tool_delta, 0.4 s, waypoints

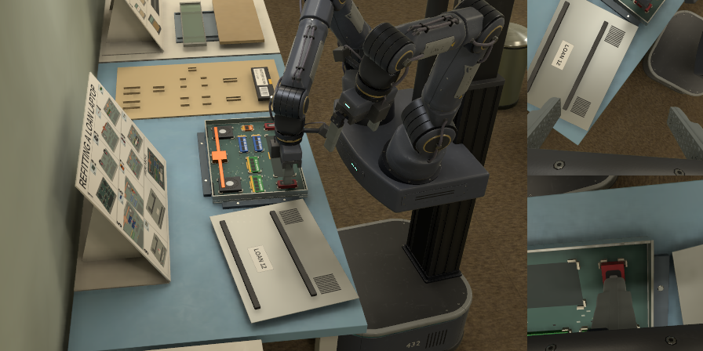R 71 1093 1433, 0 100 0, 13 0 -99, 0. L 184 793 1189, -18 96 22, 78 0 63, 110. Base. Camera 1907, 1 60 80, 100 -1 0

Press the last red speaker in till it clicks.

R500495498500500500500 L500498500500500500500 B500500500
